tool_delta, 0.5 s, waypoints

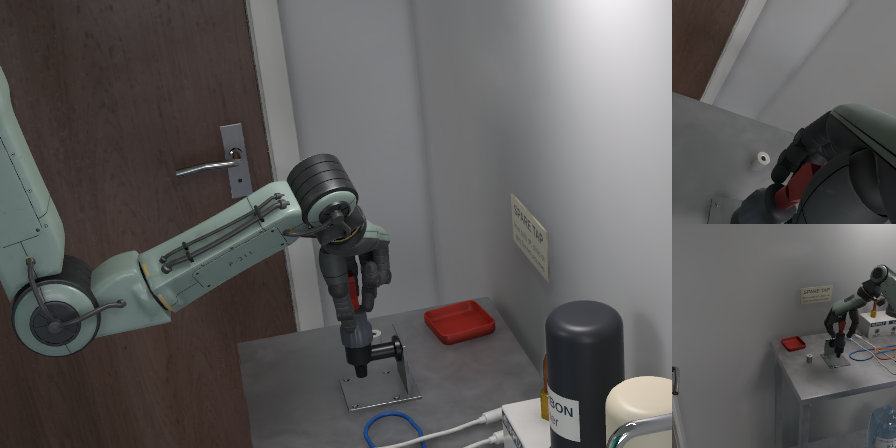R -60 684 1313, 0 100 1, 26 -1 96, 40, tips 19 27 148, 31 86 149, 8 86 150, -13 50 73. Camera 821, -5 39 92, 99 12 0

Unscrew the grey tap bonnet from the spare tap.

R502501501500499579499t500500500i500499500m500499500r500498506
